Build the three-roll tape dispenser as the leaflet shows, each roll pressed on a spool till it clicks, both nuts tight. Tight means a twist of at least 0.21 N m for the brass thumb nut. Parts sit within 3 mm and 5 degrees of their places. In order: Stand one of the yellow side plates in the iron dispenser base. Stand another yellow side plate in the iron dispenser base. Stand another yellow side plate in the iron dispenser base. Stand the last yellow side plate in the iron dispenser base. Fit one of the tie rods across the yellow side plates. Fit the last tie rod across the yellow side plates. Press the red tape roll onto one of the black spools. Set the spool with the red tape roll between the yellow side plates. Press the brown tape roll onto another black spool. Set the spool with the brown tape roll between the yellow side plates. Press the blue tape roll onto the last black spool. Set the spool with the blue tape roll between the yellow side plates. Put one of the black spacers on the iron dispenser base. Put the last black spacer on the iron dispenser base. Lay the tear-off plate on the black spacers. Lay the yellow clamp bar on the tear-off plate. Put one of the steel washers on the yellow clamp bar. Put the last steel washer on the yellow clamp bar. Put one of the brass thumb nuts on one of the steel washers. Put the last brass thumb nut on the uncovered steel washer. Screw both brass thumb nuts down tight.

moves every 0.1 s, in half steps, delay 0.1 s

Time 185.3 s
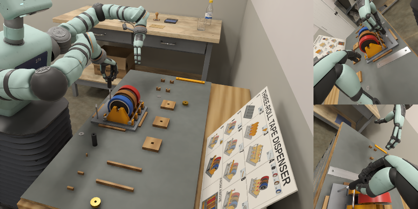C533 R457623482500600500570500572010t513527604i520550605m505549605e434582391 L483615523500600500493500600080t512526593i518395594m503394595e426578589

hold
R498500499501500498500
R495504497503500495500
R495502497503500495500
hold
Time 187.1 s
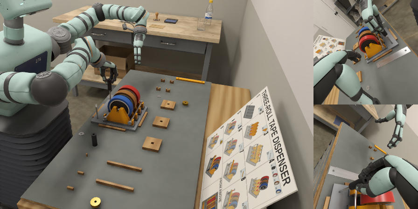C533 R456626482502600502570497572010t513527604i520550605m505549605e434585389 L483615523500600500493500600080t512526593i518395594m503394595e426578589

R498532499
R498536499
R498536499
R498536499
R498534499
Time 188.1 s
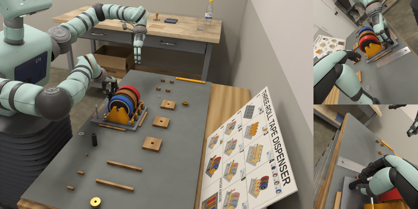C533 R456643482503600502570497572010t513527604i520550605m505549605e435597389 L483615523500600500493500600080t512526593i518395594m503394595e426578589

hold
Rt500505499i499497499m500497499
Rt501500500i500499500m500499500
Rt500499500i500501500m500501500
Rt500499500i500502500m500502500
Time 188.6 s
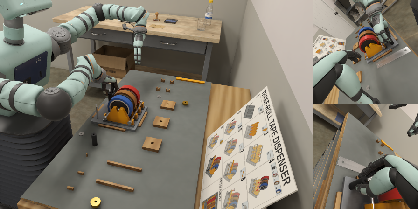C533 R456643482503600502570497572011t513526605i520550606m505549606e435597389 L483615523500600500493500600080t512526593i518395594m503394595e426578589

Rt500498500i500503500m500503500
Rt500497500i500503500m500503500
Rt500492500i500510500m500510500
Rt500491500i500510500m500511500
Rt500494500
Rt500497500m501505500
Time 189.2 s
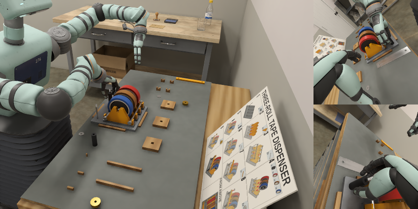C533 R456643482502600502570497572030t513518605i520561606m505560606e435597389 L483615523500600500493500600080t512526593i518395594m503394595e426578589

hold
hold
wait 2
R498490499
R499476498
R499456498
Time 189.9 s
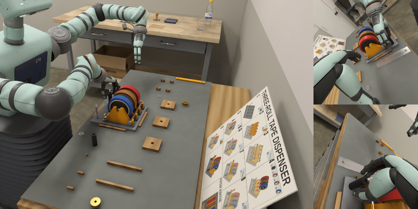C533 R456643482502600502570497572034t513516605i520563606m506563606e435597389 L483615523500600500493500600080t512526593i518395594m503394595e426578589

R498438499
R496434480500494500500
R494442445500482500500
R494454416499472502500
R493468400499468502500
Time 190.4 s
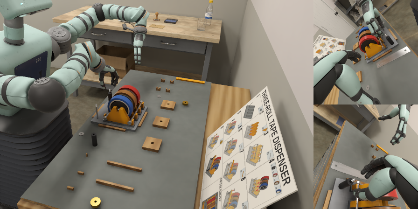C533 R456628476503600502565497576035t513516605i520563606m506563606e432588383 L483616523500600500493500600080t512526593i518395594m503394595e426578589

R494478395498466501500
R494484395498466501500
R493494398499466502500
R493508398499464502500
R495522397499466502500
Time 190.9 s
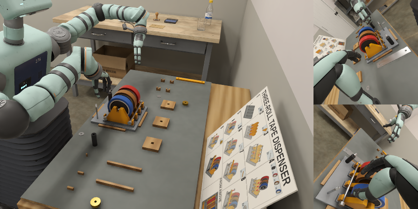C533 R455623451502600502541498591035t513516605i520563606m506563606e417591360 L483615523500600500493500600080t512526593i518395594m503394595e426578589

R495536399497468503500
R493542406496468501500
R492544411498470501500
R494538423498474501500
R495528441498480501500
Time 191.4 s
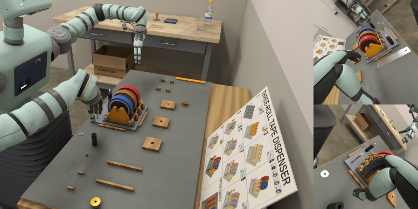C533 R454632422501600501509499600035t513516605i520563606m506563606e403600348 L483615523500600500493500600080t512526593i518395594m503394595e426578589

R497518461498488501500
hold
hold
R498498501498500501500
hold
